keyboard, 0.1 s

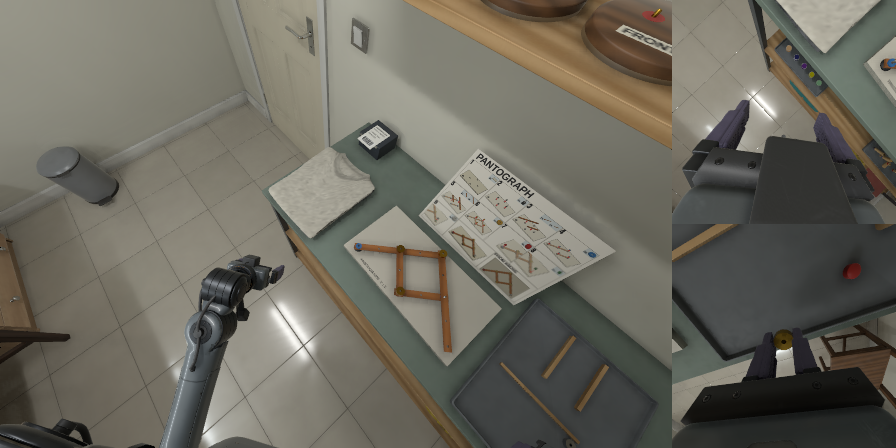R 445 775 -239, 0 100 0, 48 0 -88, 25. L -207 703 200, 9 88 46, 98 2 -22, 94. Base. Camera 860, 0 90 43, 100 0 0

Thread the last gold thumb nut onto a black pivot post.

R> a5 r4 w19 q4 x25
